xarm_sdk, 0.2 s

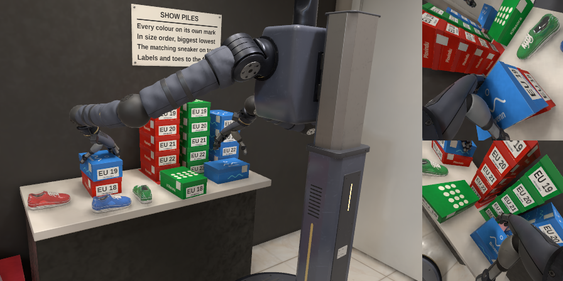R 364 7 146, -1 -9 -100, 95 30 -3, 96, tips 15 -25 115, 21 118 117, 4 119 117, -12 120 113, -28 115 94. L 588 460 112, 40 10 -91, -5 99 9, 96, tips 15 23 117, 21 -114 120, 4 -108 125, -12 -108 121, -27 -95 107. Base. Camera -664 855 508, 78 -57 -23, -58 -81 4
right.set_servo_cartesian([363.5, 7.2, 145.8, -178.0, 4.6, 107.9])
right.set_gripper_position(850)
right.move_thumb(14.9, -25.3, 115.0)
right.move_index(21.1, 118.4, 116.5)
right.move_middle(4.1, 119.4, 117.2)
right.move_ring(-12.2, 119.6, 113.4)
right.move_little(-27.9, 115.2, 94.0)
left.set_servo_cartesian([587.9, 460.1, 112.4, 174.5, 23.9, -179.1])
left.set_gripper_position(850)
left.move_thumb(14.8, 23.4, 117.3)
left.move_index(20.6, -113.9, 119.7)
left.move_middle(4.4, -107.7, 124.7)
left.move_ring(-12.2, -108.0, 120.9)
left.move_little(-27.3, -95.1, 106.8)
base.move(0.0, 0.0, 0.0)

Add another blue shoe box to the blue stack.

right.set_servo_cartesian([363.4, 7.1, 146.0, -178.0, 4.6, 107.9])
right.set_gripper_position(847)
right.move_thumb(14.3, -25.1, 115.0)
right.move_index(21.6, 118.1, 115.7)
right.move_middle(4.1, 120.0, 117.1)
right.move_ring(-12.2, 119.0, 113.9)
right.move_little(-28.2, 116.2, 93.5)
left.set_servo_cartesian([587.1, 460.8, 112.1, 174.4, 23.9, -179.1])
left.set_gripper_position(845)
left.move_thumb(14.8, 20.4, 118.3)
left.move_index(20.6, -111.9, 120.7)
left.move_middle(3.4, -107.7, 124.7)
left.move_ring(-12.3, -104.2, 121.1)
left.move_little(-28.3, -102.1, 102.8)
